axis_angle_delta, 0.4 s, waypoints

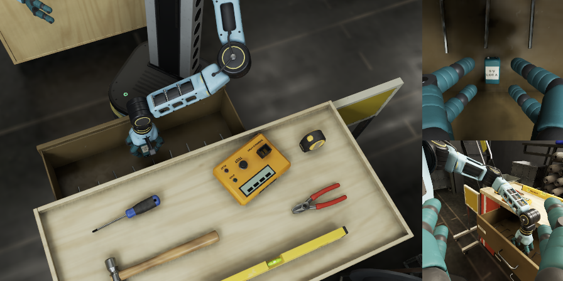R 371 -90 1115, -18 98 -7, 98 19 7, 112, tips 19 -66 131, 19 66 131, -19 66 131, -19 -66 131. L 496 220 709, 3 4 -100, 77 -64 0, 39, tips 19 28 131, 19 -27 131, -19 -27 131, -19 28 131. Camera 1000 600 2083, -41 -13 -90, -44 90 7

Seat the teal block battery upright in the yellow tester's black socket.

right rotation: 0.63 -0.72 0.27 0.1
left position: -0.3 -0.2 -3.4; rotation: 0.22 -0.60 -0.77 0.7; gripper: 3.9; thumb: 0.0 0.1 0.0; index: 0.0 0.0 0.0; middle: 0.0 0.1 0.0; ring: 0.0 0.0 0.0
